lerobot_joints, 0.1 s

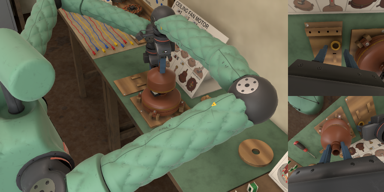R joints 115 15 -95 105 -66 86 -70, 610 157 205, 0 0 -100, 36 93 0, 31. L joints 118 60 -117 120 100 -81 40, 659 306 53, 0 0 -100, -27 -96 0, 53. Torso joints 446. Camera 59 -757 963, 35 68 -65, 89 -46 -1
{"right_j1.pos": 115.4, "right_j2.pos": 14.8, "right_j3.pos": -94.7, "right_j4.pos": 105.2, "right_j5.pos": -66.4, "right_j6.pos": 85.6, "right_j7.pos": -70.2, "right_grip.pos": 28, "left_j1.pos": 118.0, "left_j2.pos": 59.7, "left_j3.pos": -117.5, "left_j4.pos": 120.1, "left_j5.pos": 100.1, "left_j6.pos": -80.6, "left_j7.pos": 40.3, "left_grip.pos": 48, "t1.pos": 445.8}

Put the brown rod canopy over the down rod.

{"right_j1.pos": 114.6, "right_j2.pos": 14.8, "right_j3.pos": -95.5, "right_j4.pos": 106.1, "right_j5.pos": -67.6, "right_j6.pos": 84.5, "right_j7.pos": -69.7, "right_grip.pos": 19, "left_j1.pos": 118.1, "left_j2.pos": 59.8, "left_j3.pos": -117.4, "left_j4.pos": 120.1, "left_j5.pos": 100.2, "left_j6.pos": -80.8, "left_j7.pos": 40.2, "left_grip.pos": 48, "t1.pos": 444.2}
